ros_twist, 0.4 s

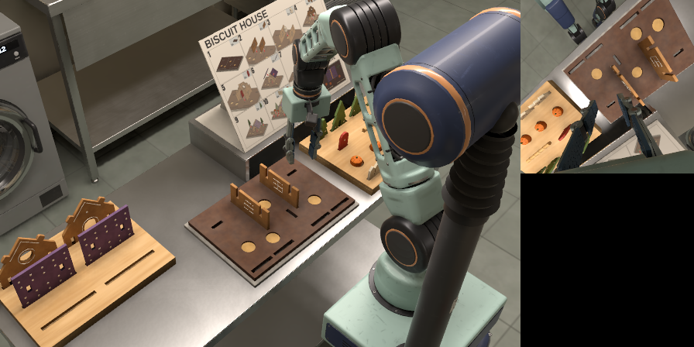R 458 -174 135, 1 2 -100, 42 91 2, 46. Base. Camera -289 714 1196, 51 -50 -70, -71 -71 0

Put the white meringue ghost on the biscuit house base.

twist: {linear: {x: -0.026, y: -0.229, z: 0.001}, angular: {x: -0.02, y: 0.02, z: -0.67}}
gripper: {position: 0.046}
cmd_vel: {linear: {x: 0.000, y: 0.000}, angular: {z: 0.000}}
